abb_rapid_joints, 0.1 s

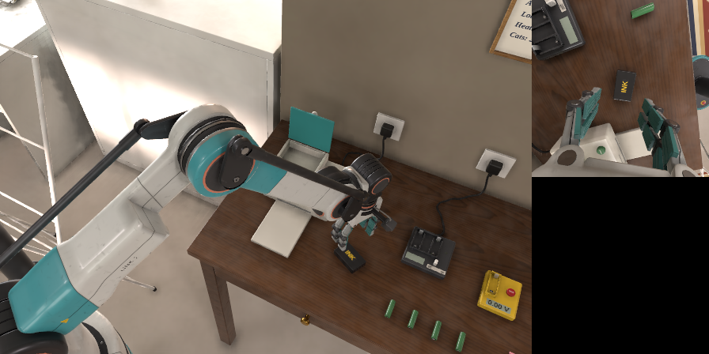R joints -16 61 139 2 89 -88, 735 207 894, 1 2 -100, -97 -23 -1, 76. Torso joints 233. Camera 345 -337 1932, 17 60 -78, 96 -29 -1
MoveAbsJ [-15.5,61.1,138.6,1.5,88.7,-87.6], vmax, fine, tool0;
g_MoveTo 76.3;
Set_torso [233.2];

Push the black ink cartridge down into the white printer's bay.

MoveAbsJ [-14.9,63.9,140.8,0.6,89.3,-91.7], vmax, fine, tool0;
